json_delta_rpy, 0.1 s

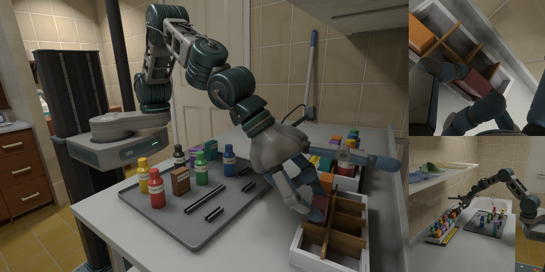R 751 -10 74, 63 4 -78, 6 -100 0, 40, tips 0 -30 157, 126 0 136, 0 29 157, 24 0 99. Base. Camera 808 -384 315, -60 74 -30, 79 61 -6

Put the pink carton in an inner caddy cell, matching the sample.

{"arm": {"position": {"x": -0.2, "y": 0.0, "z": -0.7}, "grip": 0.16}}
